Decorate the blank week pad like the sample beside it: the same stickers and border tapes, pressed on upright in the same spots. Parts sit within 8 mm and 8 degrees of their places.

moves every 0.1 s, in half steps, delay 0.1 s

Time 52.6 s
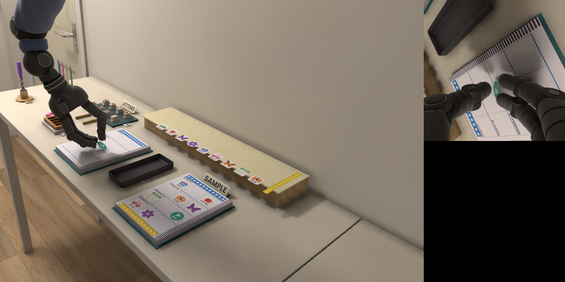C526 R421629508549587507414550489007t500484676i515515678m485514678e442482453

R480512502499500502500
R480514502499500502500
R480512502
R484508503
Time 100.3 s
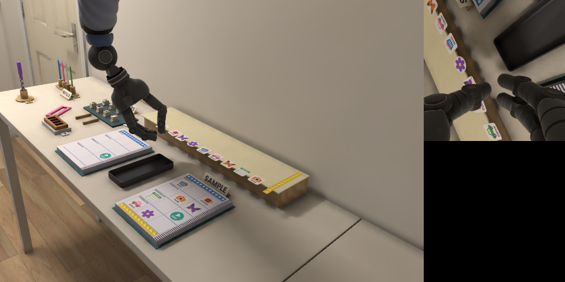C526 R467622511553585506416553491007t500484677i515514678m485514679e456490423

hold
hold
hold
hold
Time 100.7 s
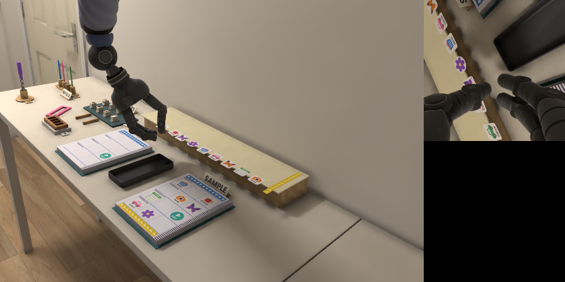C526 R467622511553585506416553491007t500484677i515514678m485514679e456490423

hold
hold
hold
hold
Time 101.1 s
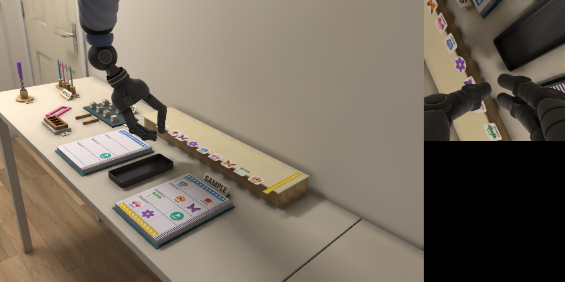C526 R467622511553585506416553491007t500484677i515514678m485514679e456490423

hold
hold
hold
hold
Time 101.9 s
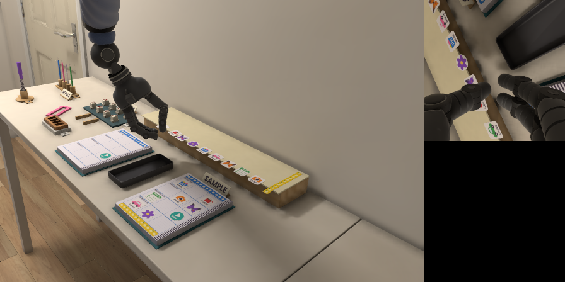C526 R468620513552586505415552489009t500483677i515515678m485515679e456489424

R540480551487494514500
R540488543487494514500
R538496530487496514500
R534508518492498512500e493516527
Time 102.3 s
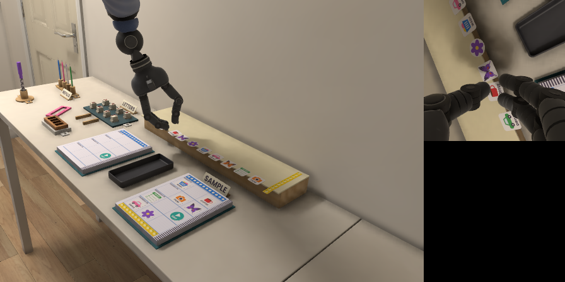C526 R477618523542591497411540481011t500483677i515516678m485516679e454489430

R528516510494500511500
R520522503495500509500
R510522501496500507500
R502518501
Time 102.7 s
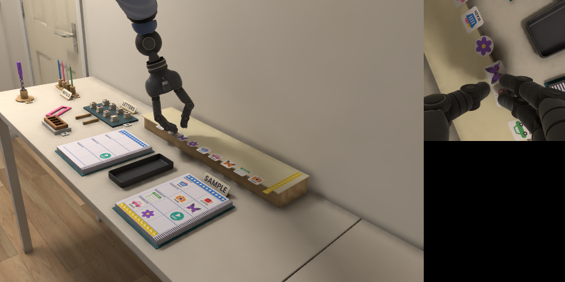C526 R483622524534594492407531479011t500483677i515516678m485516679e453492434

R497512501
R496506501
Rm500501500
Rm500502501
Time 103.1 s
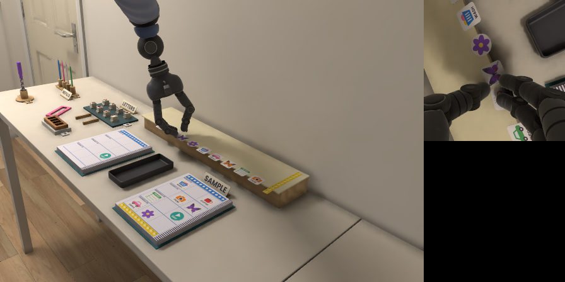C526 R483625525533594492407531478009t500483677i515516678m485514677e452495435

Rm500503501
R498498499
R496490499m500504502
R494480500503502497500
R485478501511500491500m500502501
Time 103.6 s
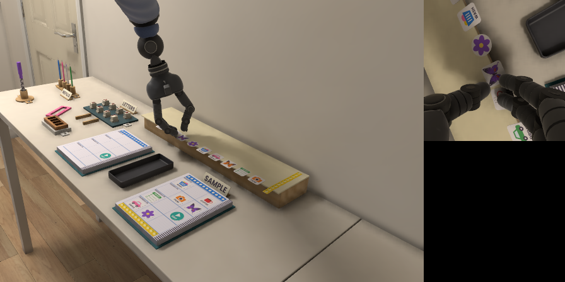C526 R483624525533594492407531479011t500483677i515516678m485516678e453494435

R473484499520500486500m500500499
R462490500525500481500m500499499
R454494505527500477500e510502470
R456500506524500474500e503504491
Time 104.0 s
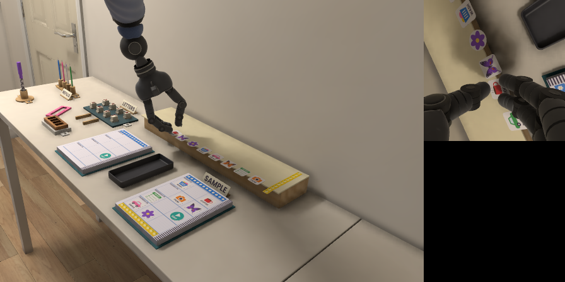C526 R477621525544589507412545485011t500483677i515516678m485516678e455492427

R460506505520500473500e499514510
R470514502513500475500e494518525
R481522500506502477500
R498524499504502482500
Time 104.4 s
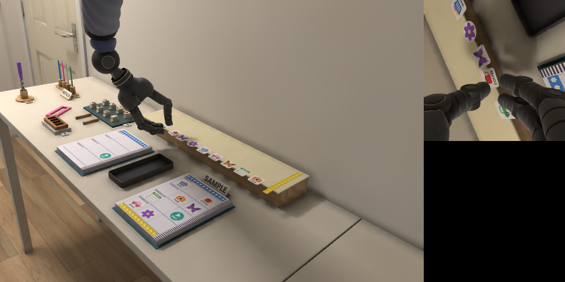C526 R470623526561578517423563492011t500483677i515516678m485516678e455493429

R507520498501500490500
R508510496
R501502498501500498500
hold
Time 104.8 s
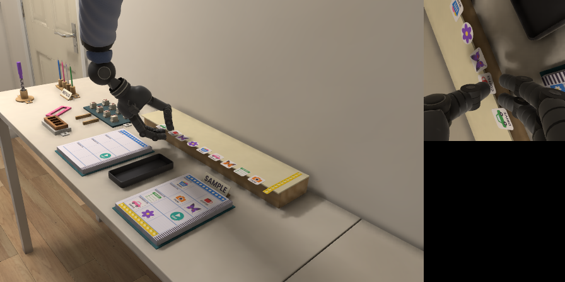C526 R472627526566573518427568493011t500483677i515516678m485516678e454497433

hold
hold
R497496501
hold
R497496501
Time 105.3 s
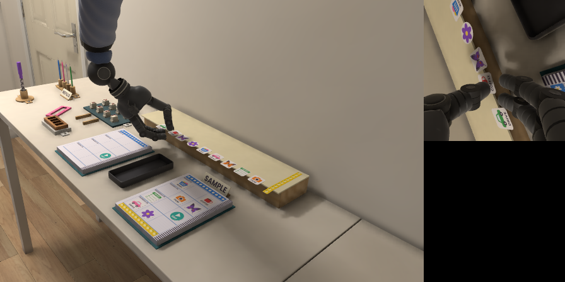C526 R472627526566573518427568493011t500483677i515516678m485516678e454497433

R497496501
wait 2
R502498501500502500500
R504500499500504500500
R504498499
R502496501
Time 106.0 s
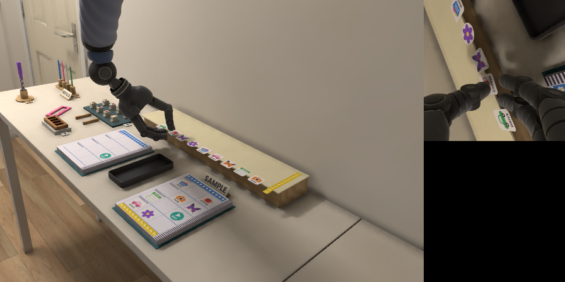C526 R473627526566573517427568494011t500483677i515516678m485516678e454498433

R500492500
R501492498
R501490498
R502490501
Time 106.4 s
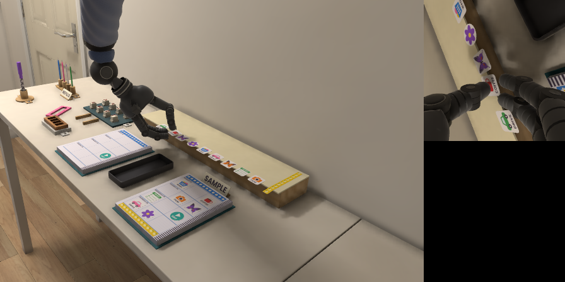C526 R474627526566573517427568494011t500483677i515516678m485516678e454497432

R502490501
R500490500
R500488500m500499500
R498482499
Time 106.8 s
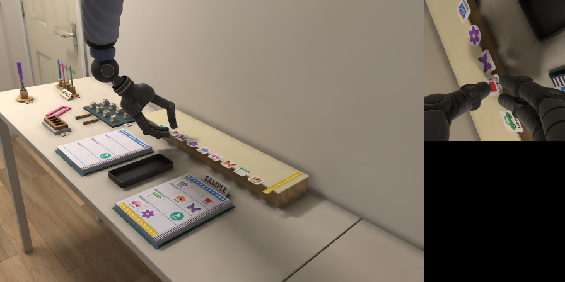C526 R475625526566573517427568494011t500483677i515516678m485516678e454496432

R496470501
R496458501
R493452502e498470495
R489454502
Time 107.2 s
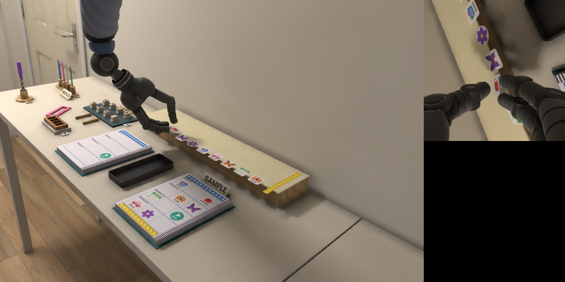C526 R475619525566573517427568494010t500483677i515516678m485516678e454493430

R484464503
R482476502499500502500
R486486504
R493494502499500502500
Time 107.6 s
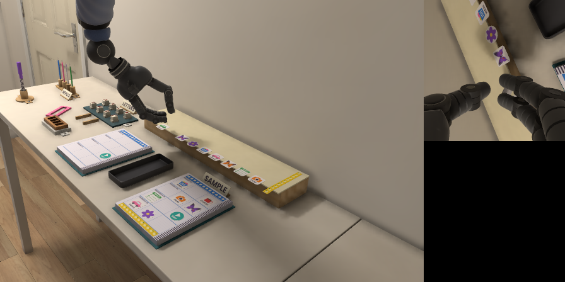C526 R472612526566573517426567494010t500483677i515516678m485516678e453487430

hold
hold
hold
hold
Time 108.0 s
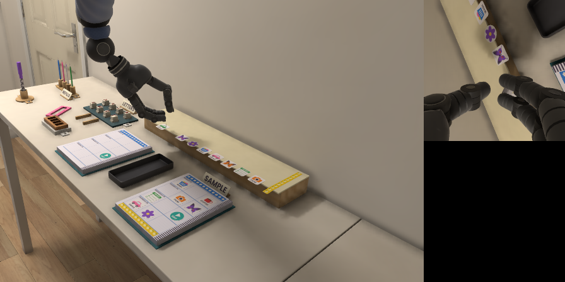C526 R472611526565574517426567494010t500483677i515516678m485516678e453487430

hold
hold
hold
hold
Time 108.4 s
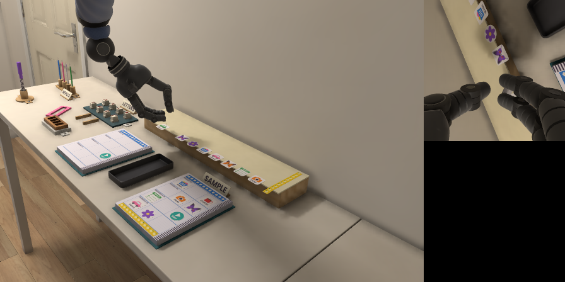C526 R471611526565574517426567494010t500483677i515516678m485516678e453487430

hold
R484494503t500502499i500498499m500499499
R473492504499500502500t500505498i500495498m500496499
R472498495496502505500t500502499i500498499m500499499
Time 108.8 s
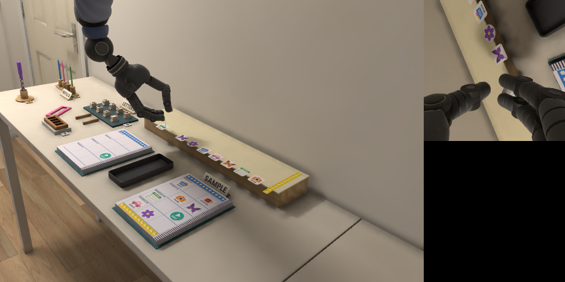C526 R470611526565574517425566494009t500484676i515515678m485515678e453487430

R479508480495504509500t500504499i500496499m500497499
R491524463492504510500t500507497i500495498m500495498
R502538452492504512500i500494498m500494498
R502536452492504512500t500496502i500503502m500502502e514520471
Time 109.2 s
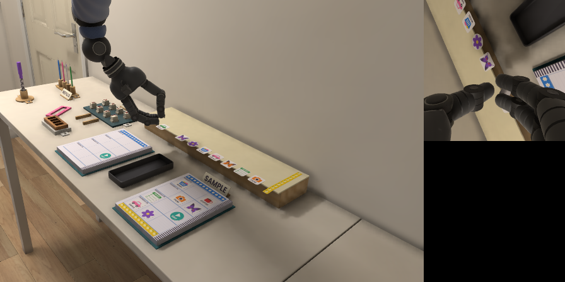C526 R467615520560579512421561493000t500490674i515510676m485511676e454488429

R500526458490504511500e510512476
R495516471492502510500i500505502e507508479
R494510479496502507500e506508483
R498502489i500501500e504510493
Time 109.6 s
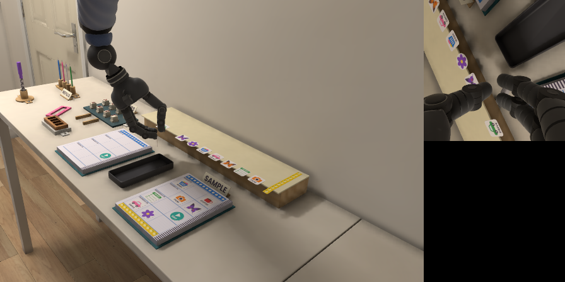C526 R467621512554584506416554491006t500485676i515513678m485514678e456490424

hold
hold
hold
hold
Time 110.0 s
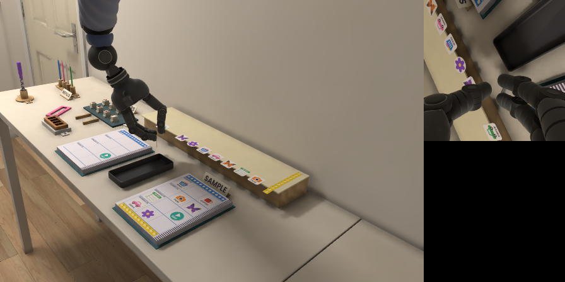C526 R467622511553585506416553492006t500485677i515514678m485514678e456491423

R485500501499500502500
R471504505
R459506509499500502500
R450506510
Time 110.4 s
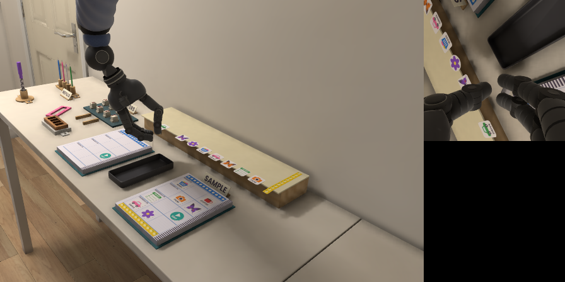C526 R463623512552585505415552491006t500485677i515514678m485514678e456491424

R450506510499500502500e491504527
R457506509e488490530
R464506507499500504500e485478533
R464508507e485484533
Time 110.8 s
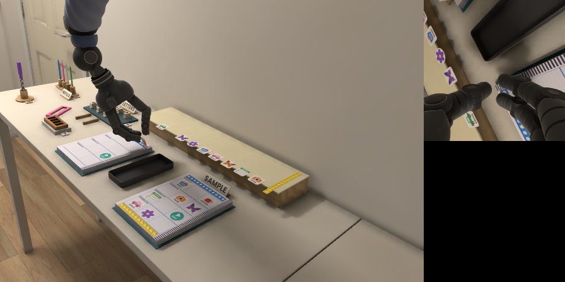C526 R453625513551586505414551491006t500485677i515514678m485514678e454491431

R468512508
R468516506499500502500
R473518506499500504500
R475518506
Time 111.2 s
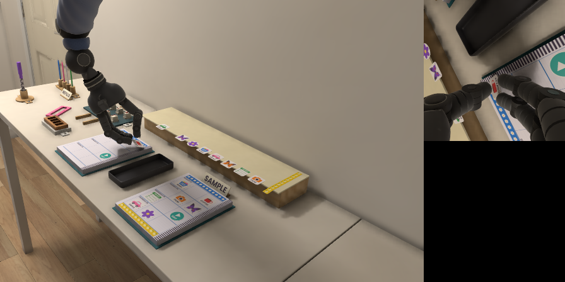C526 R447628515549587505414550491007t500485677i515514678m485514678e451490437

R477518505
R482516502
R489508501
R496500501
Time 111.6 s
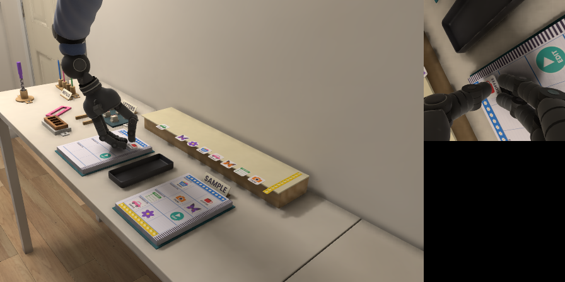C526 R443633516549587504413549491007t500485677i515514678m485514678e450494440

hold
hold
hold
hold
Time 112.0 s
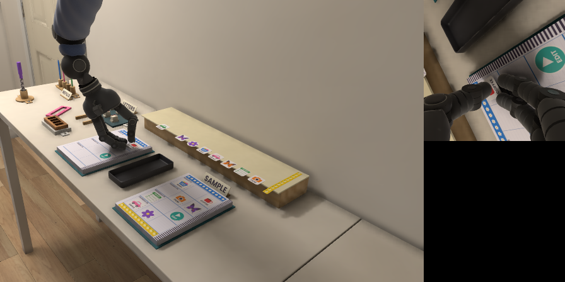C526 R443633516548587505413549491007t500485677i515514678m485514678e450494441

hold
hold
hold
hold
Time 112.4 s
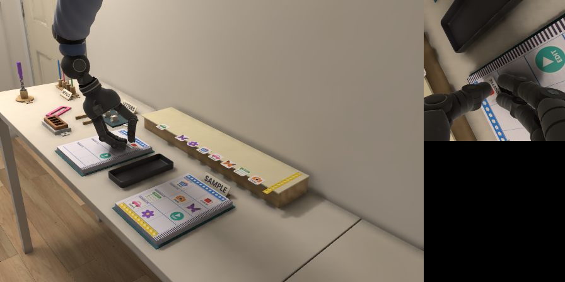C526 R443633516548587505413549491007t500485677i515514678m485514678e450494441

hold
hold
hold
hold
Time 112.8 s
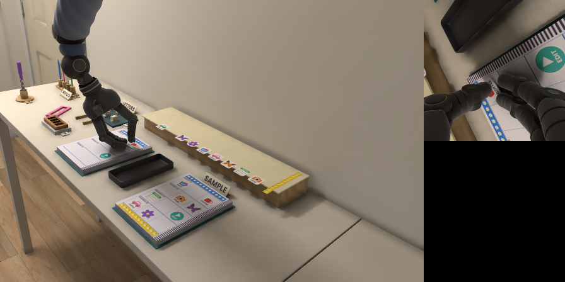C526 R443633516548587505413549491007t500485677i515514678m485514678e450494440

R502486501
R508474503
R518458504
R528452505
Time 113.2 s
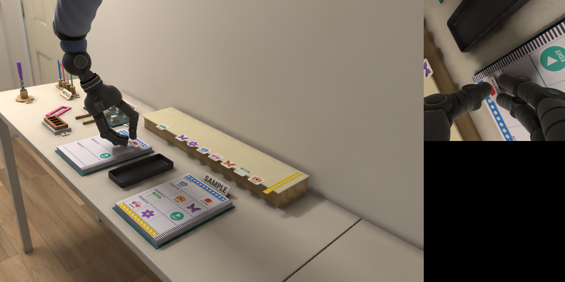C526 R445629516548587505413549491007t500485677i515514678m485514678e450492439

R542456506500506500500e505474479
R551468505501512498500e503482486
R553482499501518496500
R547494491499524496500
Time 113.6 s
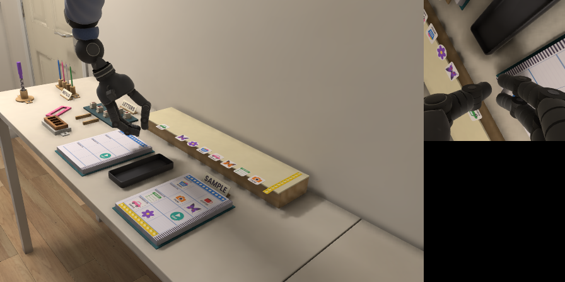C526 R455621517549587502413549496007t500485677i515514678m485514678e451486435

R541500486500524494500e492494516
R534502482500520494500e486478523
R525500483499516496500e490484516
R515500488501510498500
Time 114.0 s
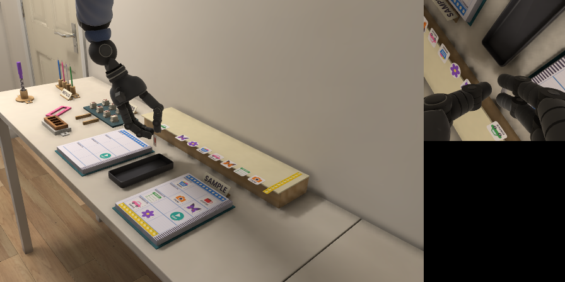C526 R464622513552585494415552511007t500485677i515514678m485514678e449484438

R506500494501506498500
hold
hold
hold
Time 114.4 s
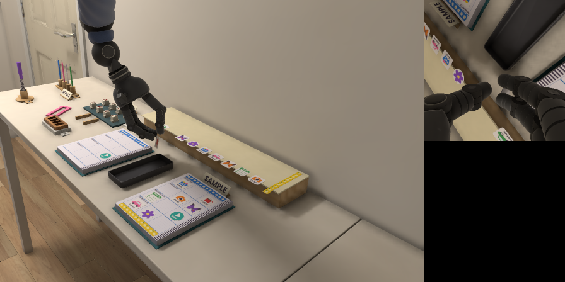C526 R466622512552585492416553514007t500485677i515514678m485514678e449483439

hold
hold
R485502501499500502500
R471506505
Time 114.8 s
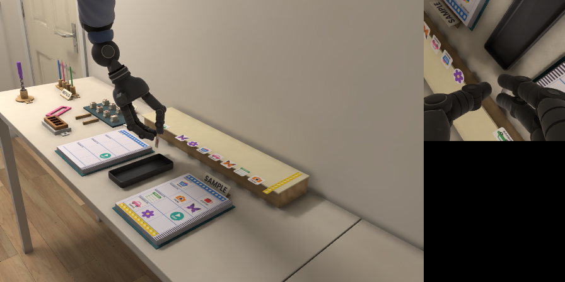C526 R466622512552585492416553514007t500485677i515514678m485514678e449483439

R458506507
R451506509499500502500
R453504509
R457504509501500503500
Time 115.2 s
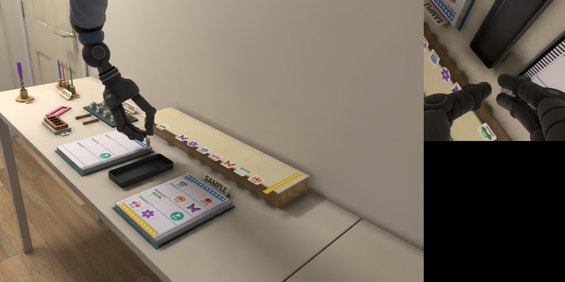C526 R457624513551586492415551514007t500485677i515514678m485514678e448485442

R461506508e492506516
R466510505501500503500e485492525
R468512506e478482535
R468514506499500502500e485494526
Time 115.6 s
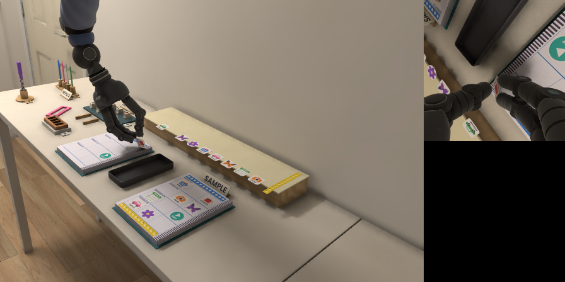C526 R449626515550587493415550514007t500485677i515514678m485514678e445485447

R470518507499500504500e495512513
R476520502e499520508
R480518502e499520508
R482516502e499518508
